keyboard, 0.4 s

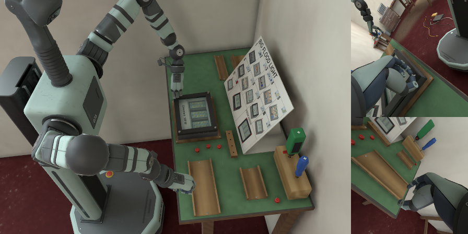R -47 978 480, 0 100 1, 100 0 2, 23, tips 12 14 104, 13 64 105, 5 37 62, -9 34 55. L -79 1029 974, 0 100 0, 6 0 100, 0, tips 15 -29 90, 16 -46 92, 6 -37 57, -8 -35 51. Base. Camera 1869, -6 77 64, 100 8 0

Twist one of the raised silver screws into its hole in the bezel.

L> a2 f1 s1
